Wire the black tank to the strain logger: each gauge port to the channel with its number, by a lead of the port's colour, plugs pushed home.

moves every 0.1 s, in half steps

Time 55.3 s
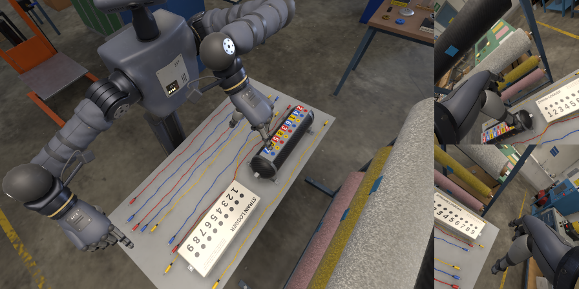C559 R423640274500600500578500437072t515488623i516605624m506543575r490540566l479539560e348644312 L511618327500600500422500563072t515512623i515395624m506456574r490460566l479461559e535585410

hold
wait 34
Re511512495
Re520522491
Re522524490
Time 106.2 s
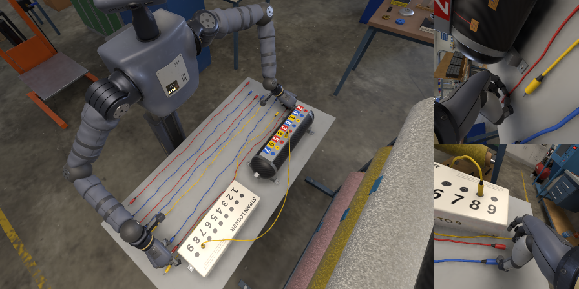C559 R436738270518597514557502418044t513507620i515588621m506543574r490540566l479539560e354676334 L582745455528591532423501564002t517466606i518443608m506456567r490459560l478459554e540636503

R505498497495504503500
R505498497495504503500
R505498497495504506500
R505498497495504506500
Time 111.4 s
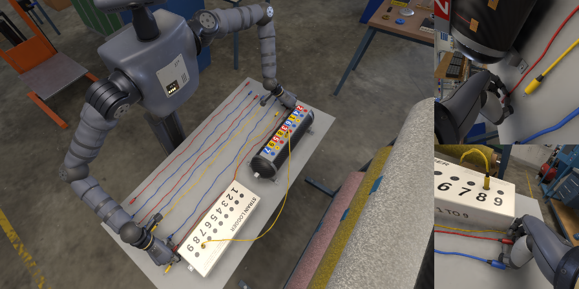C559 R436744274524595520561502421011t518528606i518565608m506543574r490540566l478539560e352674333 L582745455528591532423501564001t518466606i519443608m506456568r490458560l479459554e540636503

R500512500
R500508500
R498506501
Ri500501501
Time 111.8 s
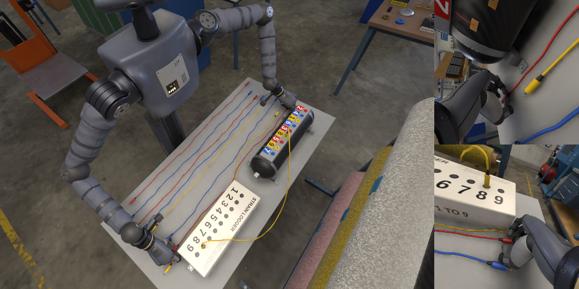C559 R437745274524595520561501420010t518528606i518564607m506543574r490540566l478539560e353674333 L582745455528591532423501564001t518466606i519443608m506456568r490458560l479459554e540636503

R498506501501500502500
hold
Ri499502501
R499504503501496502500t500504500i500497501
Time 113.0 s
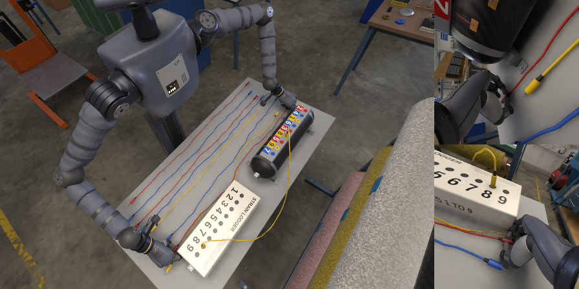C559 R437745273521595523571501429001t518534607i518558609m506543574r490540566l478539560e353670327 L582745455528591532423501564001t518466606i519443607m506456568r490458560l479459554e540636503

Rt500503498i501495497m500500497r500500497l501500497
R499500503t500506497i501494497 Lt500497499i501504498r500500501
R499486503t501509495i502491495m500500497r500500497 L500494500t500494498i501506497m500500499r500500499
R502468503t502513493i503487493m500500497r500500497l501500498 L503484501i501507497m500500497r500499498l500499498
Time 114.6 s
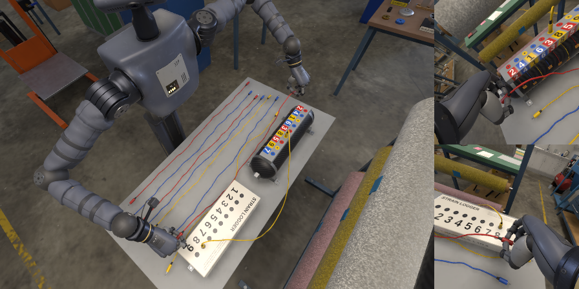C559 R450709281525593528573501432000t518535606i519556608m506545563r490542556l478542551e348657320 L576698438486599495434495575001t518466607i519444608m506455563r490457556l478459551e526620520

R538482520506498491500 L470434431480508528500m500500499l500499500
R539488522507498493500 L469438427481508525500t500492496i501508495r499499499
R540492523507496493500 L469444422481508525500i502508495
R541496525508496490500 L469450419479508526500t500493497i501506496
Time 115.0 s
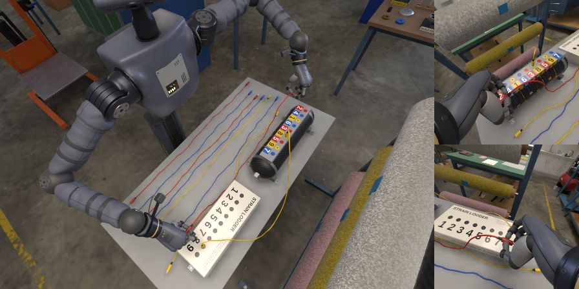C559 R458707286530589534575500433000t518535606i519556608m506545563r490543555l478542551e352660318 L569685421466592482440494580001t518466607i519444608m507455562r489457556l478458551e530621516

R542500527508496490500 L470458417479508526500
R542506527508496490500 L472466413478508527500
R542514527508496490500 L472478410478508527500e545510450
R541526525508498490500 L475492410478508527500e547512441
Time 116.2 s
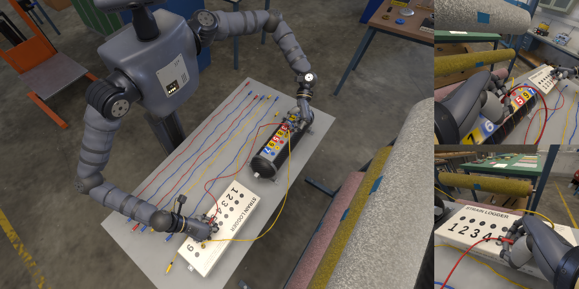C559 R476728297538581544577497437001t518535606i519556608m506545563r490543555l478542551e366679324 L559695384431563463452499588001t518466607i519444608m507455562r489457556l478458551e549637489

Ri501494496
Rt500509496i501492495
Rt501510495i502491495 L499500498
R497504499t501511494i502490494
Rt500512494i502489494
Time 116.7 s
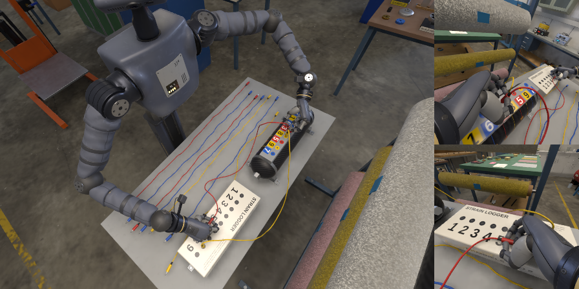C559 R476728297538582543577497437001t518535606i519556608m506545563r490543555l478542551e366679324 L559695384432563463452499588001t518466607i519444608m507455562r489457556l478458551e548637489

Rt500510495i502490494
Rt500508496i501492495
R497502499491500508500t500507497i501493496
R498502501479500519500t500506497i501494497
R500502500473502524500t500505498i501495498
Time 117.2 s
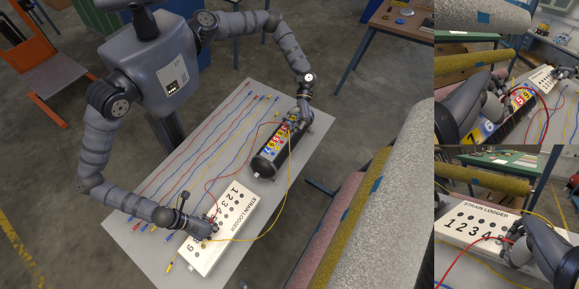C559 R476728297531589535578498437001t519535606i519556608m506545563r490543555l478542551e367679323 L559695384432563463452499588001t518466607i519444608m507455562r489457556l478458551e548637489

R500502500471502525500
R498502501471502525500i501496498
R498502501469502526500t500504498
R500502500469500526500
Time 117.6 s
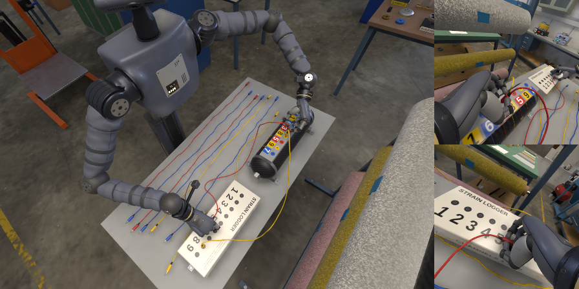C559 R475728296514598513577498437001t519535605i519556608m506545563r490543555l478542551e370682325 L559695384432563463452499588001t518466607i519444608m507455562r489457556l478458551e548637489

R500502500471500525500t500504499r500500501
R498502501471502525500m500500501l501500501
R498500501469502526500
R500502500469502526500
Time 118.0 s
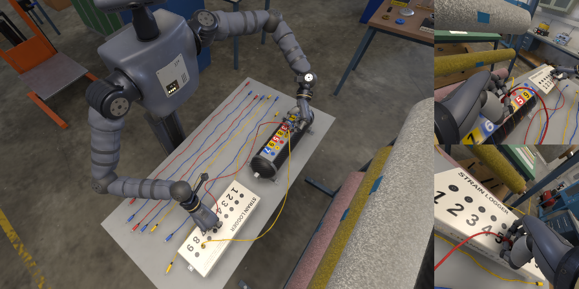C559 R475728296498600494577498437001t518535606i519556608m506545563r490543556l478542551e377686326 L559695384432563463452499588001t518466607i519444608m507455562r489457556l478458551e548637489

R500502500469502526500
R500502500469502526500
R500502500470502523500t500504499
R499502498471500525500i500496498
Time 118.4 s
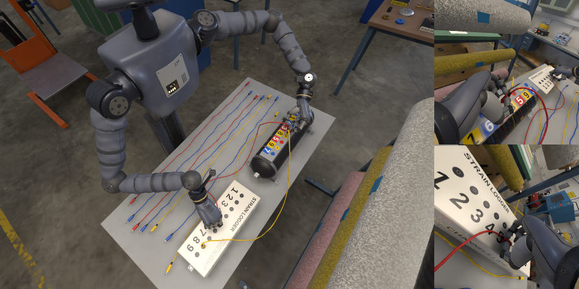C559 R474727295480594472577497436001t518535606i519556608m506545564r490543557l479542551e384690328 L559695384432563463452499588001t518466607i519444608m507455562r489457556l478458551e548637489

R499502498471500525500
R499502498478502517500
hold
hold
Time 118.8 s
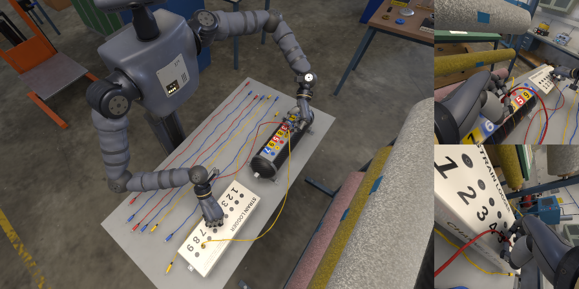C559 R474727295469586458577497437002t517534606i518557608m506545564r490543557l479542551e389691329 L559695384432563463452499588001t518466607i519444608m507455562r489457556l478458551e548637489

R498486497
R502470496t501508497i501493497m500499502r500499501l500499501
R509454499506498498500t502512494i502489494m500499501
R515446504514496493500t502508496i502492496m500500499r499500500l500500499
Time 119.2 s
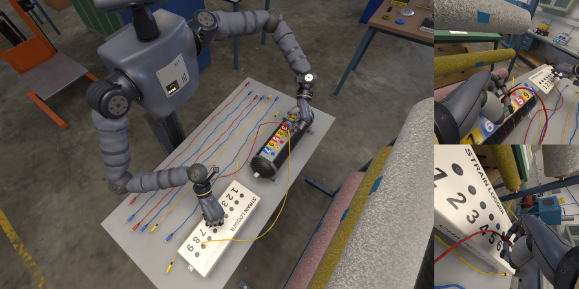C559 R475720295471587461578498437001t518535606i518557608m506544565r490542557l478541552e390691327 L559695384432563463452499588001t518466607i519444608m507455562r489457556l478458551e548637489

R517448508523494487500t501506497i501493496r500501499
R518456512529494485500
R516464513533492485500 L500500500
R517470515532492483500r500500499
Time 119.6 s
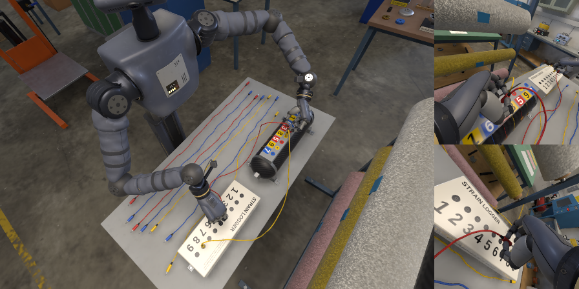C559 R480711298483597480581503442001t518535606i518556608m506545563r490543556l478542551e392690325 L559695384432563463452499588001t518466607i519444608m507455562r489457556l478458551e548637489

R518474516532492483500
R518476516534492482500
R518480516534492482500
R517484518532492483500
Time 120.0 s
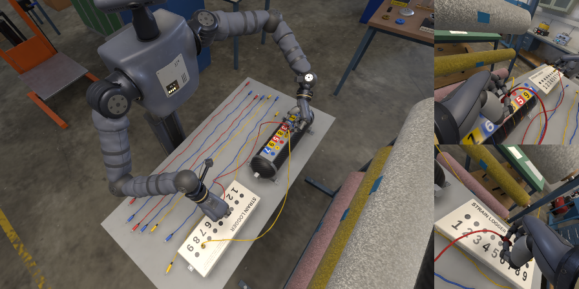C559 R484706303496600504585505448001t518535606i518556608m506545563r490543556l478542551e393689324 L559695384432563463452499588001t518466607i519444608m507455562r489457556l478458551e549637489

R517486518532492483500
R518488516533490485500
R518492516534490482500
R517496515534492482500
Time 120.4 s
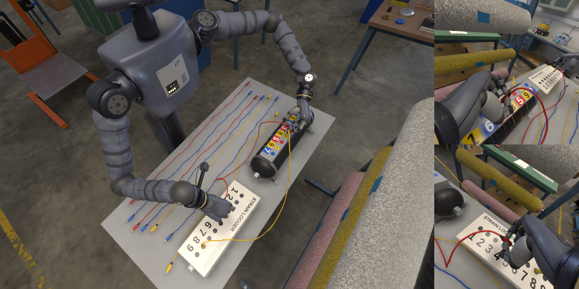C559 R489704308508595529590506456001t518535606i518556608m506545563r490543556l478542551e394690325 L559695384432563463452499588001t518466607i519444608m507455562r489457556l478458551e548637489

R516500513532492483500
R518502512532492483500
R518508512532492483500
R517514510532492483500
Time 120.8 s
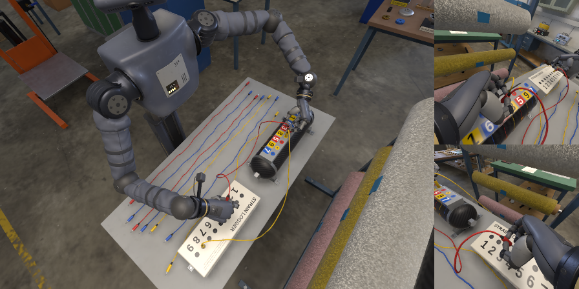C559 R493705311517584552593504463001t518535606i518556608m506545563r490543556l478542551e395692327 L559695384432563463452499588001t518466607i519444608m507455562r489457556l478458551e549637489

R517522508532492483500
R516530506532492483500
R514544503530492484500
R513554501525494488500t501508496i502492496
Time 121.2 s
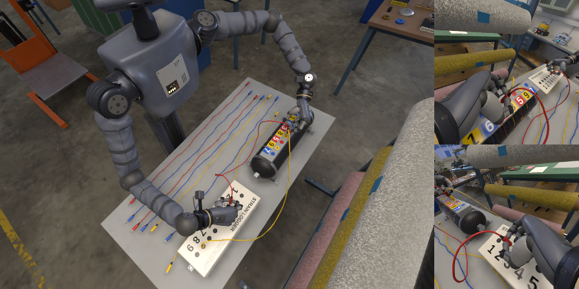C559 R497712313522566571595501470001t518535606i518556608m506545563r490543556l478542551e399694331 L559695384432563463452499588001t518466607i519444608m507455562r489457556l478458551e549637489

R509552499514498493500t501509495i502491495
R504542499t501511494i502490494
R500522500t502512494i502489493
R498506501498500501500t502511495i502490494
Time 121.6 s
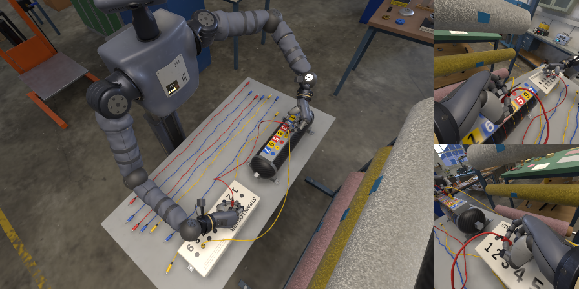C559 R498719313523563574595500470000t518536606i522556608m506545563r490543556l478542551e402695333 L559695384432563463452499588001t518466607i519444608m507455562r489457556l478458551e548637489

Rt501506497i500493496m500500499
hold
hold
hold
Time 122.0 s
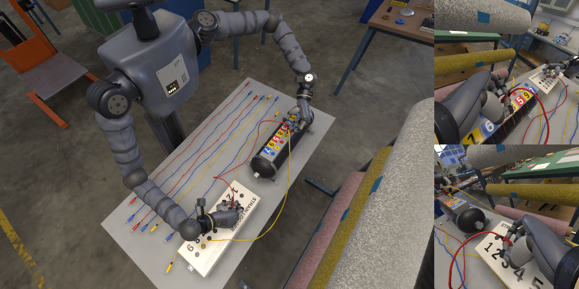C559 R498719313523563574595500470001t518535606i518556608m506545562r490543556l478542551e402695333 L559695384432563463452499588001t518466607i519444608m507455562r489457556l478458551e548637489

hold
R497510502494500502500 L507504503501500497500t501493497
R494520502489498502500 L513508505501500494500
R496518501 L511512505
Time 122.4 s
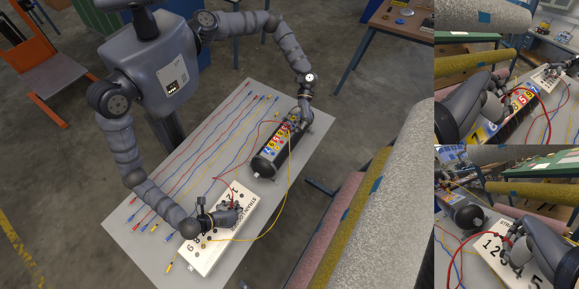C559 R497722313522567571596500471001t518535606i518556608m506545562r490543556l478542551e401695333 L561696385433565464452500588001t518466607i519444608m507455562r489457556l478458551e549637489

R499514498498500501500 L505512504
R500510500 L501510502
R500506500 L500506500
hold
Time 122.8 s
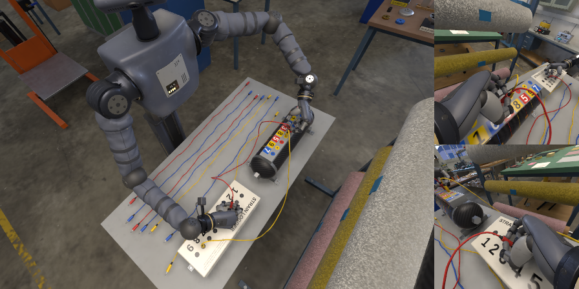C559 R497724313522567571596500471000t519535606i519556608m506545562r490543556l478542551e401695333 L561698385433565464452500588001t518466607i519444608m507455562r489457556l478458551e548638489

L500504500502498499500
R500502500
L501502502500500500500t501493497
L500500500t501491496i501508495
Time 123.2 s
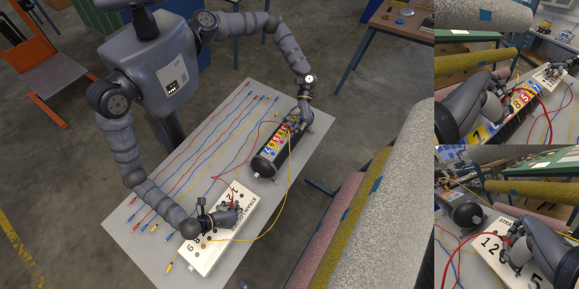C559 R497724313522567571596500471000t519535606i519556608m506545562r490543556l478542551e401695333 L561698385434565464452500588001t519466607i519444608m507455562r489457556l478458551e548638489

Rt501508496i502492495 Lt501490495i501510494
Rt501510496i502491495 Lt501491496i501508495
Rt501511495i502490494 Lt501494497i501506496
Rt501512494i502488493
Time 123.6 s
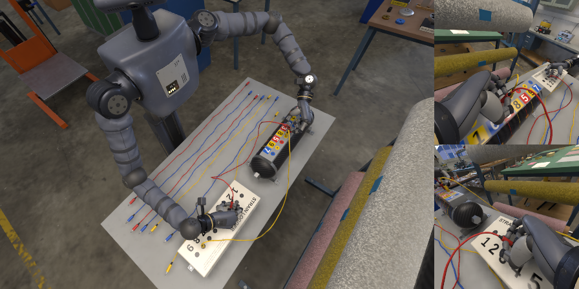C559 R497724313522567571596500471000t519536606i519556608m506545562r490543556l478542551e401695334 L561698385434565464452500588001t519466607i519443608m507455562r489457556l478458551e548638489

Rt501513493i502487492
hold
Rt501509496i502491495
Rt500505498i501494497
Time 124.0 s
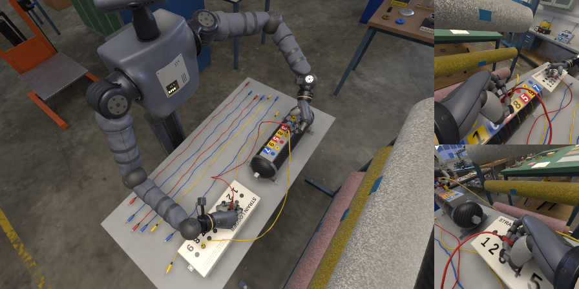C559 R497724313522567571596500471000t519536606i519556608m506545562r490543556l478542551e401695333 L561698385434565464452500588001t519466606i519443608m507455562r489457556l478458551e548638489

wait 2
Rt500506497
hold
Rt500507497i501493496m500500501 Lt500493497i501508496m500500501
R499500496502500499500t501509495i502491494 Lt501490495i502510494
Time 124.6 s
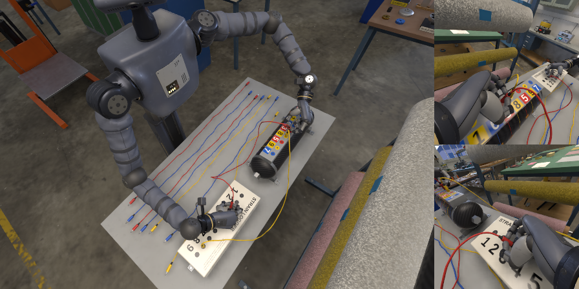C559 R497724313522567571596500471000t519535606i519556608m506545562r490543556l478542551e401695333 L561698385434565464452500588001t519466607i519443608m507455562r489457556l478458551e548638489

R498500494
R497500492504500499500t500510495i502490494
R499500491 Li500510494
R500500493504500499500 L504500502498500504500
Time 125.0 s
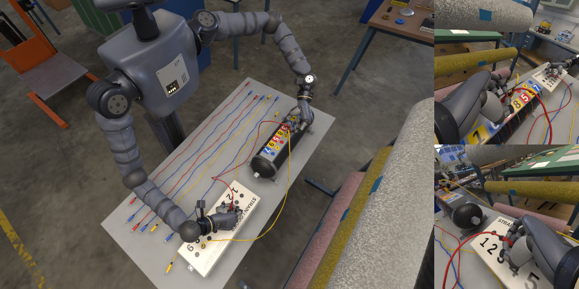C559 R497724312522565572596500471000t519535606i519556608m506545563r490543556l478542551e402695333 L561698385434565464452500588001t519465606i521444608m506455563r489457556l478458551e548638489

R500500493504500499500 L507502503496500508500e494518502
R500500493503500498500 L508504504496500508500t501488494i503511493
R500500493503500498500 L510504508496500508500t501486493i503513492
R500500493504500499500 L510502508496500508500t500484491i502515489e494518499
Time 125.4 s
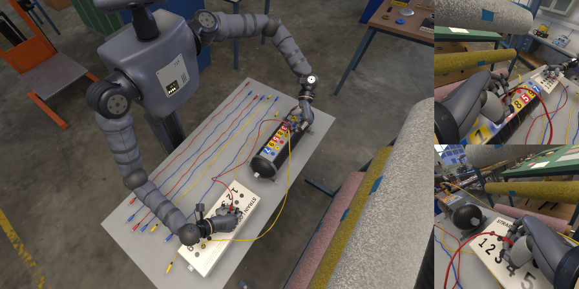C559 R496723310523563574596500471000t519536606i519556608m506545563r490543556l478542551e403695332 L563698386430560462452500588001t520465607i524445608m507455563r489457556l478458551e548642489

R499502491504500499500 L509500503496500508500t500482489i498516488e494520499
R498502494t501511494i502489493 L505504504t502480487i503519486e496514501
R497502499t502514493i503487492 Lt502478485i504520485e495508503
R498502501t502516491i503485490
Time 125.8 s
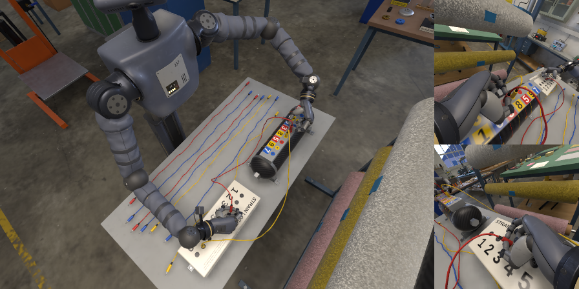C559 R496723309523562575596500471000t519536606i520556608m506545563r490543556l478542550e403694331 L564698386428557460452500588001t520466607i519444608m507455563r489457556l478458551e547645489

R501504502t502517490i502483488 L500506500
R499506503t502519488i504481487 L499506503e495510503
R497506502t503521486i505480485 L499508506e493512505
R498508501t503521487 Le495508503
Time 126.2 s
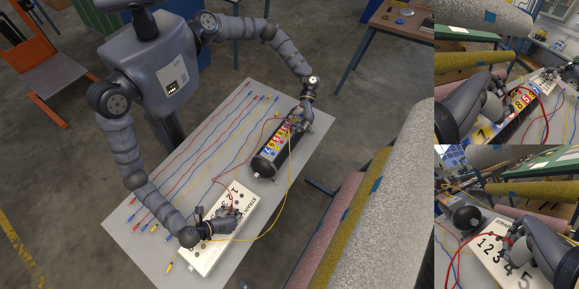C559 R496724309523562575596500471000t519536606i519556608m506545563r490543556l478542550e403694331 L564698386428557460452501588001t520465607i519444608m507455563r489457556l478458551e546646489

R501508502 L499510503
R499510503t502521487
L499510506
R498510504 L499510506
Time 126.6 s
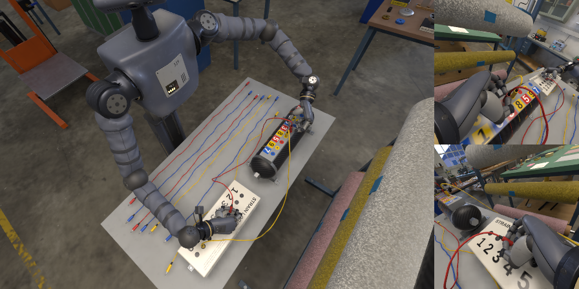C559 R496724309523562575596499471000t519536606i519556608m506545563r490543556l479542550e403694331 L564699386428557460452501588001t520465607i519444608m507455563r489457556l478458551e546647489

hold
hold
hold
hold
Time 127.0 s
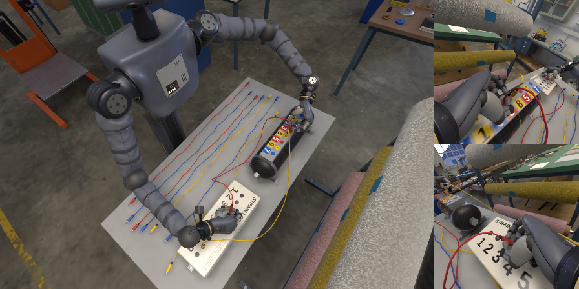C559 R496724309523563574596499471000t519536606i519556608m506545563r490543556l479542550e403694331 L564699387428557460452501588001t520465607i519444608m507455563r489457556l478458551e546647489

hold
hold
R498492504t502520487i505481486
R495474503t501518489i504482488
R492450503t501516491i504484490m500500499
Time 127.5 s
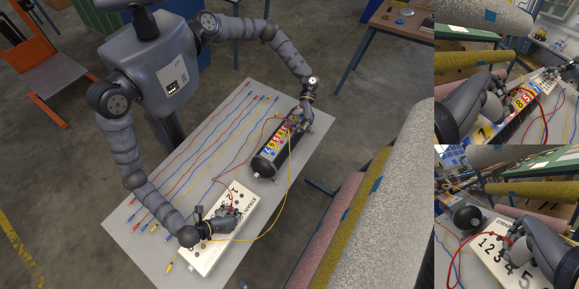C559 R496723309523562575596500471000t519536606i519556608m506545563r490543556l478542550e402694331 L564699386428557460452501588001t520465607i519444608m507455563r489457556l478458551e546647489

R483434507500502500500t500511494i502488493m500501499r499501499l500501500
R463430513495504503500t500506497i501492496m500501498l500501499
R441438521486506507500t500507497i501492495m500500499
R431462523478508510500t501509496i500490494l501500500e423496519
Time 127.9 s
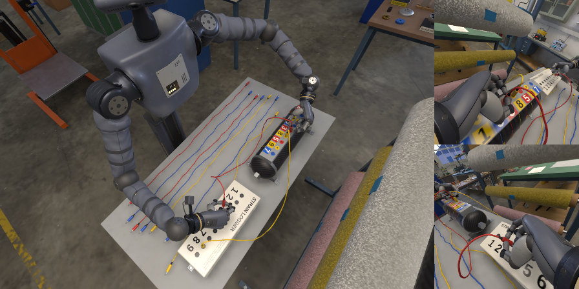C559 R488708311523567571595501468000t518535606i518556609m506546561r490544555l478543550e391693331 L564699386428557460452501588001t520465607i519444608m507455563r489457556l478458551e546647489

R426488524473512514500t501511494i502489493m500500501l500499501e421494530
R431508523470512516500t502512494i502488492m500500501e423492536 Lt500478485m500500499
R435520522470512516500t502513493i502487491
R440530522470512516500t502514492i503486490
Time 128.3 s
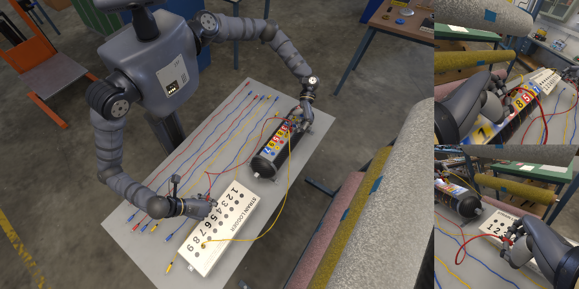C559 R472709315521583552591503458000t518536606i519556609m506545562r489544555l477542550e374691339 L564699387428557460452501588001t519465607i519444608m507455562r489457556l478458551e546647489

R443538522470512516500r500500501
R447544522470514516500
R451550521470514516500i503486491
R458556519470512516500t502512494i502488492
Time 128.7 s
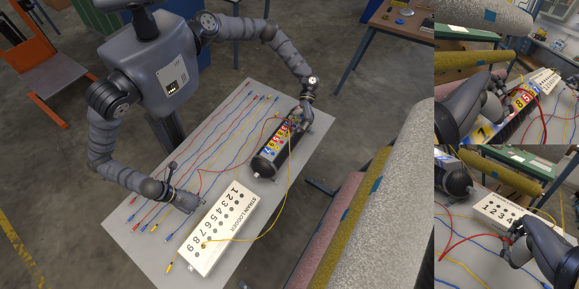C559 R460719319515595529585503448000t518536606i519556608m506545562r490543556l477542551e362689352 L563699387428557460452501588001t519465607i519443608m507455562r489457556l478458551e546647489

R462560519470512516500t501508496i501492495r500500499
R469568519468514517500t501506497i501493496
R475572517468514517500
R486570515473510514500t501508496i502492495
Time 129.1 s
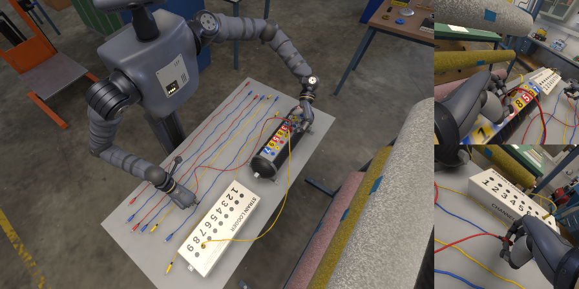C559 R452734322504600505580500439000t518535606i518556608m506545562r490543555l477542551e359689370 L563699387428557460452500588001t519465607i519443608m507455562r489457556l478458551e546647489

R492564510481508511500t501509495i502491494
R496552505490504507500t501508496i502492495
R499536503t501506497i501493496
R500518500
